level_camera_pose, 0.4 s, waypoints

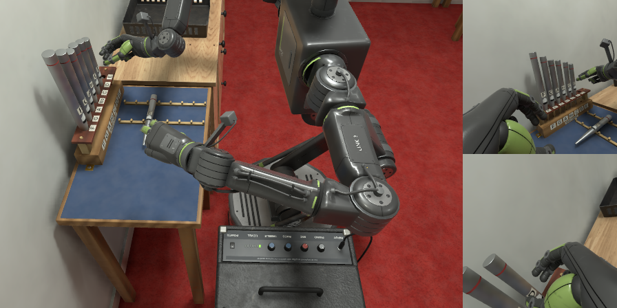R -374 714 934, -84 38 -38, -38 9 92, 28, tips 15 25 125, 24 68 125, 6 68 125, -10 41 65, -21 40 59. L -147 663 570, -21 77 61, 86 44 -27, 36, tips 15 -21 124, 24 -73 125, 6 -72 126, -10 -40 66, -21 -39 59. Base. Camera 1717, 1 79 62, 100 -1 0
R406678484416538462462509592028t500500500i500500500m500500500r500500500l500500500 L463666393479577561586544473036t500500500i500500500m500500500r500500500l500500500 B500500500

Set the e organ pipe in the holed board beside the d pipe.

R414685481418550473493538592028t499500500m501500500r500499501 Ll500499499
